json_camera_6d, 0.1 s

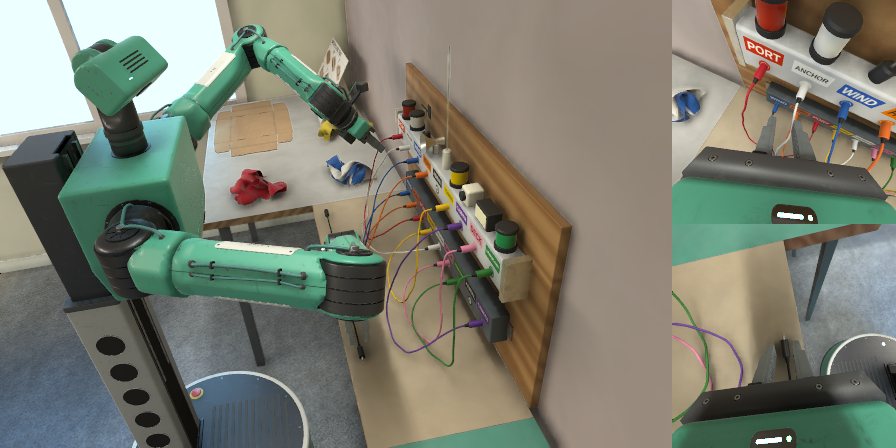R 52 258 1160, 17 99 -2, -98 17 -7, 24. L 114 -217 1413, 66 44 61, 42 46 -78, 24. Base. Camera 913, -10 -82 -56
{"right": {"position": [0.052, 0.258, 1.160], "rotation": [0.062, -0.027, -0.998, -0.983, 0.168, -0.066], "gripper": 0.024}, "left": {"position": [0.114, -0.217, 1.413], "rotation": [0.625, -0.772, -0.117, 0.418, 0.458, -0.785], "gripper": 0.024}, "base": [0.000, 0.000, 0.000]}

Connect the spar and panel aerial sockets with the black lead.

{"right": {"position": [0.053, 0.257, 1.160], "rotation": [0.063, -0.028, -0.998, -0.984, 0.168, -0.066], "gripper": 0.024}, "left": {"position": [0.086, -0.196, 1.437], "rotation": [0.568, -0.823, -0.013, 0.561, 0.398, -0.726], "gripper": 0.024}, "base": [0.000, 0.000, 0.000]}
